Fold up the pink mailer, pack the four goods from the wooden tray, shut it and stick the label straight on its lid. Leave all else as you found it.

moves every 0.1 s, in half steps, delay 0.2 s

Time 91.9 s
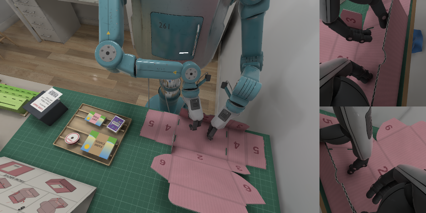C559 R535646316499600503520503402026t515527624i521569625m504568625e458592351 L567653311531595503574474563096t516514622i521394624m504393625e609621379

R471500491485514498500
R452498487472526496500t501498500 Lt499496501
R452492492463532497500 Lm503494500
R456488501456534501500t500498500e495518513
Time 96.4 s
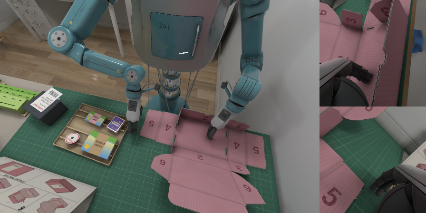C559 R476653318501600503478503403067t515506625i521588625m504588625e414590369 L566653311531595502574475563096t516507623i521395624m504394626e609621379

hold
hold
hold
Lt500499500
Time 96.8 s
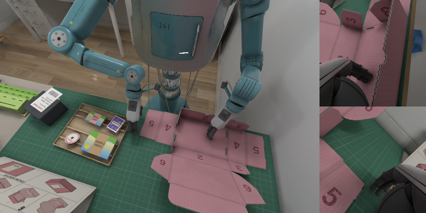C559 R476653318501600503478503403067t515506625i521588625m504588625e414590369 L567653311531595503574474563096t516507624i521394624m504393625e609621379

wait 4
Li500501500
Li500502501m503494500
Li500504501
Li500505501
R502506497 Li500506502
R505516496 Li500507502
R507522495 Li500508502
R505520496 Li500508502
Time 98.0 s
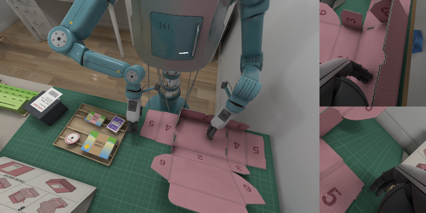C559 R476654318501600503478503403067t515506625i521588625m504588625e415591369 L566653311530595503574475562096t516507624i521396624m504394625e609621379

R505514496 Lt500500499i500509502
R507508495 Li500510502
R512504495 Lt499500500
R514504496 Li501511502m504492499
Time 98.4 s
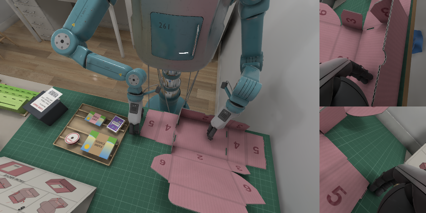C559 R477657317501600503478503403067t515506625i521588625m504588625e416592368 L566653311530595503574475562096t516507623i520397625m504394626e609621379

R511502497498500495500 Li501512503
R507494499491502479500m500501501 Lt500498501i501512503
R506488501483504465500i501501500
R506484501475502459500i502501500 Li501509502
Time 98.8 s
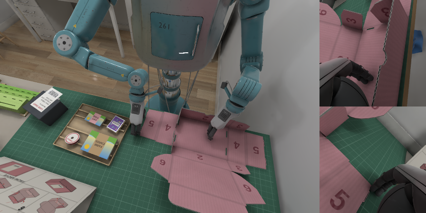C559 R479656316503600501477502403067t515506625i520588625m504588625e415593370 L566653311530595503574475562096t515508623i520400626m504394626e608621379

R509484500470500460500e461508558 Lt500499500
R511488501466506463500e475518557
R516494500467514465500 Li502506501
R523498499473526471500i504501500 Lm502495500
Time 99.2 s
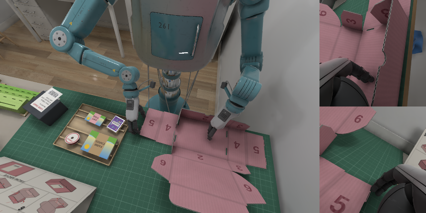C559 R480653316532592479471488405068t515506625i519588625m504589626e408596382 L566653311530595503574475562095t516507623i520403626m505392625e608621379

R526496498482534474500i504501500 Li502505501
R524488498497532473500t503498499i503501500
R516484495505526475500t504498499i501500500 Lm501496500
R507488495503514486500t503498500i499499500 Li503504501
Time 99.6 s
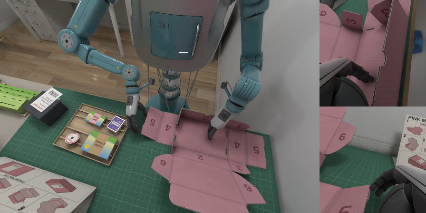C559 R484651316543581460449485415068t513506624i523589625m504589626e412605388 L566653311530595503574475562095t516507623i520402626m505392625e608621379

Rt503498500i498499500
Lm501497500
Ri499500500
R501502498 Li503503500m500498500
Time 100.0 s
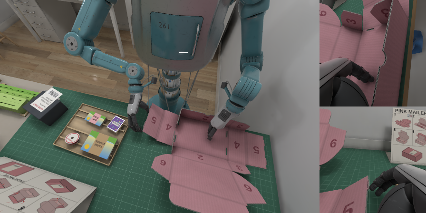C559 R485649315545579458443489418069t515504624i522588625m504589626e413605388 L566653311530595503574475562095t516507623i520402626m505392625e608621379

Rt502500501
hold
Rt501501501 Li503505502m500499501
Li503506502
Lm499499501
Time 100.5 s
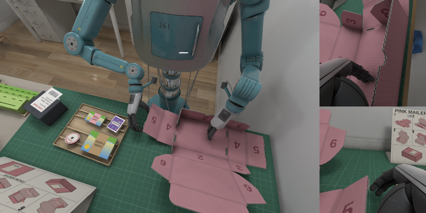C559 R485650316545579458443489418070t516504625i521588625m504589626e413606389 L566653311530595503574475562095t516507623i520402626m505392625e608621379

Rt500501500 Li504504501
Li504503500m499500500
Lt501500500i504502500
Li504502500
Rt500501499
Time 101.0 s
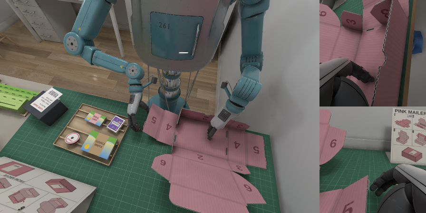C559 R485650315545579458443489418068t516505625i521588625m504589626e413606389 L566653311530595503574475562095t516507623i520403626m504392625e608621379

Lm499501501
Lt499500500i504503501
Li504504501
hold
Rt500499500 Lt499499500i505504501m499502501
Li505505501
Lt499500499
Lt499500500
Rt500499501 Li505506502
Lt499500500
Lm498502501
Rt501500500
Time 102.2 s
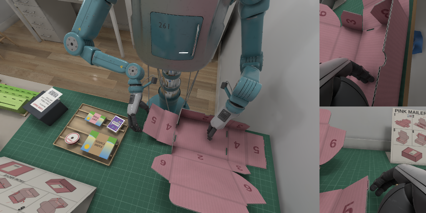C559 R485650315545579458443489418069t515505624i521588625m504589626e413606389 L566653311530595503574475562095t516508623i521404627m504393625e608621379

Li504505501
Li505504500m500501500
Li505503500
Rt502500500 Li505502500
Lt500499500
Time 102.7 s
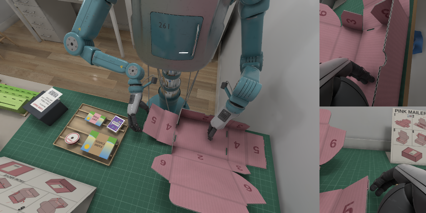C559 R485650315545579458443489418069t514505625i521588625m504589626e413606389 L566653311530595503574475562094t515508623i521403626m503394626e608621379

Li504503501m501501500
Li504504501
hold
Li504505501m500499500
Lm500499500
hold
Rt501501500
Li504506501
hold
Lm500498499
R505498491502498497500t501496500i500504500m500503499 Li504507502
R515490474506494490500t500489499i500510500m500509499
R524482454509490484500t501487499e503480463
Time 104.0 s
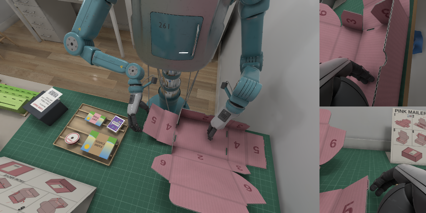C559 R485649315546578459444490418070t515505624i521589625m504590626e413605388 L566653311530595503574475562094t516507623i521403626m504393625e608621379

R532478438508486482500t501489499m500506500e506476453 Lm500501501
R535480428505484478500e511478456 Li504506501
R531484424504484477500e514480458 Li504505501
R527490423502484476500e518484460
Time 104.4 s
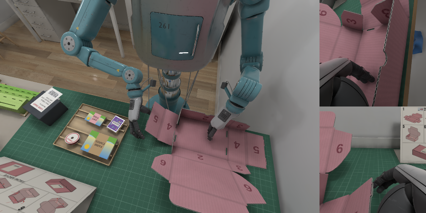C559 R492645304560573468451502413093t515490623i521598625m504598625e414601380 L566653311530595503574475562094t516507623i521404627m504393625e608621379

R528498429500486475500t502502501e525490464 Li504504501
R536502440498486476500t502504501
R547504460494480478500t502505502
R553500486485480485500t502506502 Li504503500
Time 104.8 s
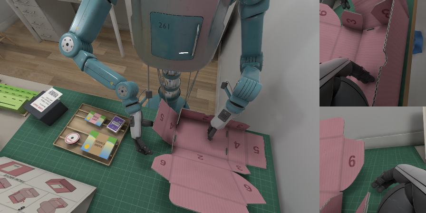C559 R497644291574563475461509408094t514489623i521598625m504598625e419599372 L566653311530595503574475562094t516507623i521404627m504393625e608621379

R546490521478490499500 Li504502500
R535482547477500508500t501504500
R527474554486508508500t501500500i500499500m500499500
R526476551498510503500t501503501i500496501m500498500e501526531
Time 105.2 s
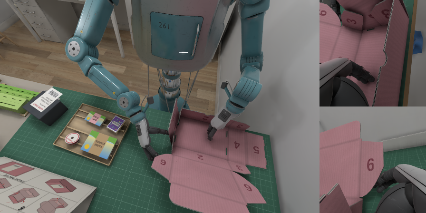C559 R507642291580555477472500404088t515496625i521598625m504598625e423605375 L566653311530595503574475562094t516508623i521403626m504393625e608621379

R526482544510510499500t501506501i500494501m500497500e503510511 Lt499500500m501501500
R528486536515510497500t501505501i501494501m500497500e509506500 Li504503501
R534488526514512499500t501501500
R539492517507514499500t502497499i501498500 Lm500501500
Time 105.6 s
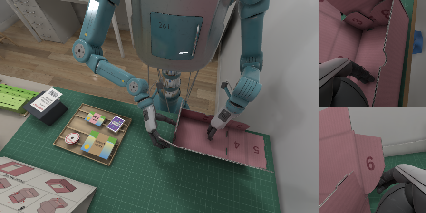C559 R512638300578556472466501406079t514501626i520595626m504596625e424608379 L566653311530595503574475562094t516508623i521403626m504393625e608621379

R547502506495514502500t504495499i500499500
R547514499484514507500t507495500i500501500
R534528496483518518500t507495500m500501500 Lm500499500
R522536498487520523500i501501500 Li505495499
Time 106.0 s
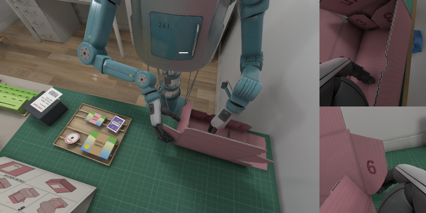C559 R517637302573557464456499410080t510499625i520593626m504595625e432613380 L567653311531595504574474563091t516509622i520410627m504395625e609621379

R519536499493514517500t502499500 Li505493499
R517530498495510509500 Lt500499500i505491499
Ri500503500m500502500 Li505490498m501498500
R512518495 Li504489498
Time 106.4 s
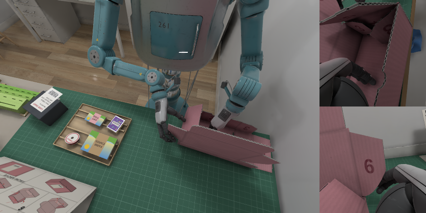C559 R519639302566562457451491413087t519493624i521594626m504596625e436616381 L567653311531595504574473562090t515508622i521412627m503395625e609621379

Rm500502500 Li504489498m501498500
Ri500497500m500498500
Rt497506501i500495500 Lm501497500
Rm500497500
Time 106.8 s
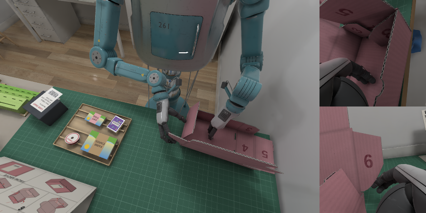C559 R519640302565562456451490414090t518493624i521597626m504597625e437616381 L566652311531595504574474562092t516508622i522407626m504394625e608621379

Ri500498500m500499500 Lt501500500i503495499
Rt497505501 Li502496500m501498500
Ri500503500m500503500 Li502497500
Rt497504500 Li502497500
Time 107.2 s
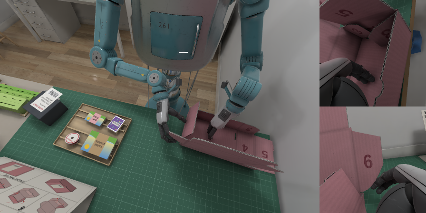C559 R519640302565562456451490414086t518493624i521594626m504595625e437616381 L566652311531595504574474562094t516508622i522405626m504394625e608621379

Rt497503500i500499500m501500500 Lm501498500
Rm500498500
Lt501499500i502497499
Ri501502500m500502500
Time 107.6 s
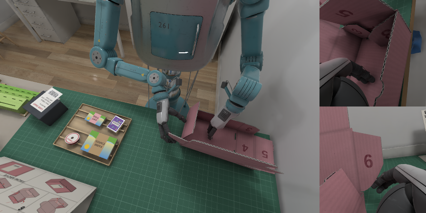C559 R519640302565562456451490414088t518493624i520595625m504596625e437616381 L566652311530595504574474562094t516508622i521405627m504394625e608621379

hold
Ri500498500m500499500 Li501497500
Ri500497500 Li501498500
hold
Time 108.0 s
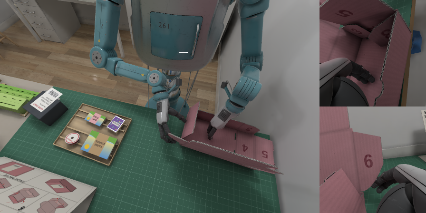C559 R519640302565562456451490414088t518493624i521596625m504596625e437616381 L566652311531595504574474562093t517508622i521406626m504394625e608621379

Ri500502500m500503500 Li501499500m502497500
Rm500503500
Ri500498500m500499500
hold
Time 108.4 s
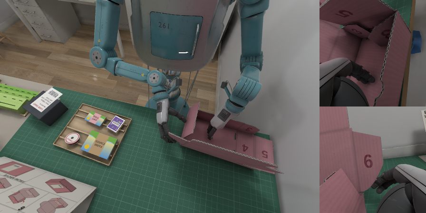C559 R519640302565561456451490414090t518493624i521597625m504597625e437616381 L566652311531595504574474562093t517508622i521406626m504394625e608621379

Li501500500
Ri501502500m500503500
Rm500503500
hold
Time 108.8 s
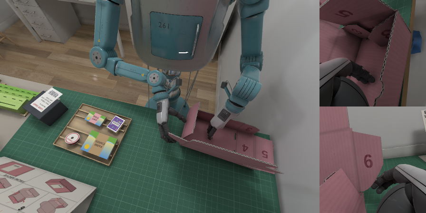C559 R519640302565561456451490414089t518493624i521597625m504597625e437616381 L566653311531595504574474562093t517508622i521406626m504394625e608621379

Ri500497500m500497500 Li500501501m503496500
hold
hold
Ri500502501m500503500
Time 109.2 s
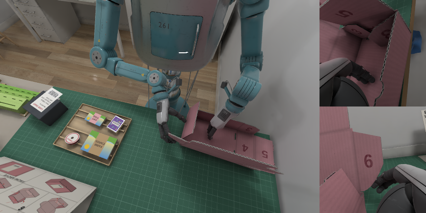C559 R519640302565561456450490414088t518493624i521596625m504595625e437616381 L566652311530595503574474562093t517508622i521406627m504394625e608621379

hold
Ri500497500m500499500 Li501499500
Ri501500500m500501500
Rt501501500 Li501497499
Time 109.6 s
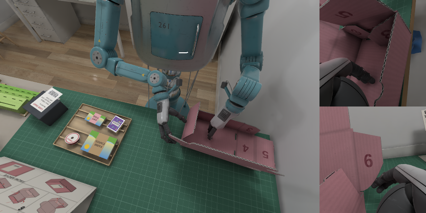C559 R520641302565562456450490414087t514495624i521596626m504597625e438617381 L566653311530595503574474562093t517508622i520407627m505393625e609621379

Ri500503500 Li502496499m501498500
R502504497499502502500t503501501
Re500498496 Li502497500
R501502498t504501501
